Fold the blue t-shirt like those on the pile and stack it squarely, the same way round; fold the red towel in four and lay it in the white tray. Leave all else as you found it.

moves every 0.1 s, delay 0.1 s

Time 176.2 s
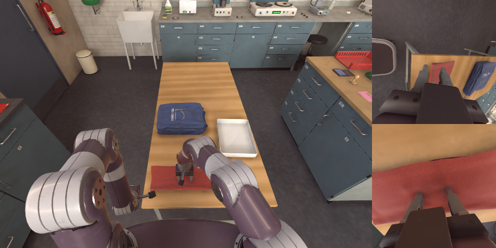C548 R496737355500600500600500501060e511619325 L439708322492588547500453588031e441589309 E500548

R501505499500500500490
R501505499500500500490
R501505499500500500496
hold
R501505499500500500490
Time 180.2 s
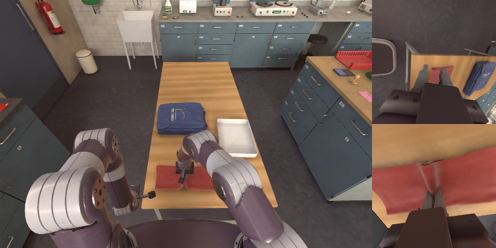C548 R497728355500600500600500501010e512608324 L439708321492588546500453588031e441589308 E500548

R501474499
R501474499
R500473499
R500473499
R501472500
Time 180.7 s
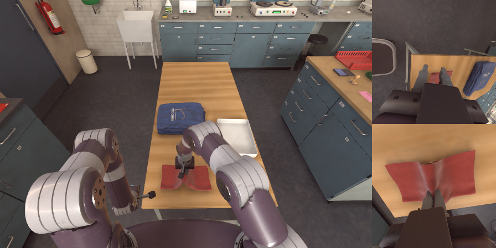C548 R496714355500600500600500501010e512595323 L439708321492588546500453588031e441589308 E500548

R502471501
R503471501
R504471502500500500500
R505472503501498500500
R505474503501496500500
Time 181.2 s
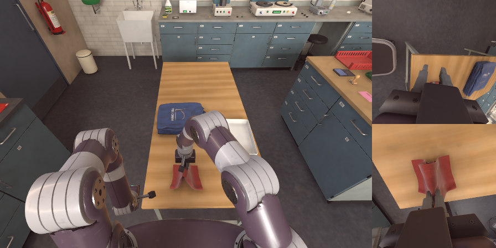C548 R498699356500600500600500502010e515583320 L439708321492588546500453588031e441589308 E500548

R506477504502493501500
R506480505503491501500
R508482507503489501500
R510483510504487501500
R513484513505486501500
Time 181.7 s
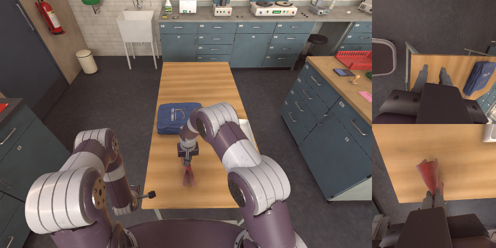C548 R500689358498600504599501515010e518576318 L439708321492588546500453588031e441589309 E500548

R515486514505486500500
R518486517506485500500
R520486519506484499500
R521488520507484498500
R522489520507483498500
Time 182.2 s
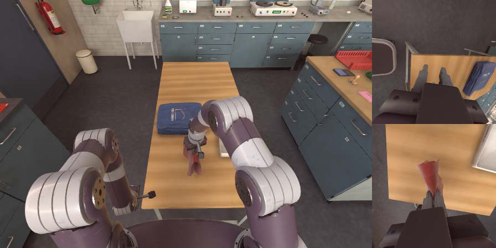C548 R510681368496599514590498544010e526570318 L439708321492588546500453588031e441589308 E500548

R521491520507483498500
R521492520507482497500
R521494519508482496500
R520496519508483495500
R520497518508483494500
